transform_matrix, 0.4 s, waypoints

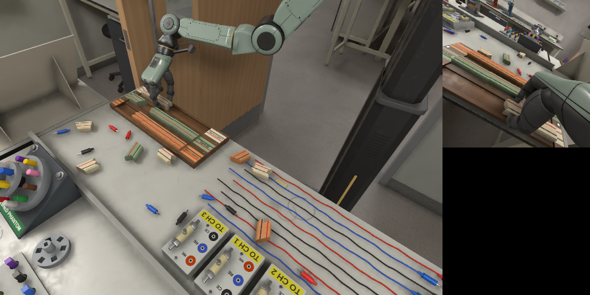R 603 226 34, -16 3 -99, 22 98 -1, 19, tips 20 30 148, 20 82 150, 8 54 75, -13 51 68. Base. Camera 36 852 637, 31 -62 -72, -88 -48 3
matrix: -0.963 0.219 -0.157 0.603 0.218 0.976 0.029 0.226 0.159 -0.006 -0.987 0.034; gripper: 0.019; thumb: 0.020 0.030 0.148; index: 0.020 0.082 0.150; middle: 0.008 0.054 0.075; ring: -0.013 0.051 0.068
base: 0.000 0.000 0.000

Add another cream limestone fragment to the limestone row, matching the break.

matrix: -0.963 0.221 -0.156 0.604 0.220 0.975 0.028 0.225 0.158 -0.007 -0.987 0.034; gripper: 0.023; thumb: 0.020 0.027 0.148; index: 0.019 0.085 0.150; ring: -0.013 0.050 0.068
base: 0.000 0.000 -0.001
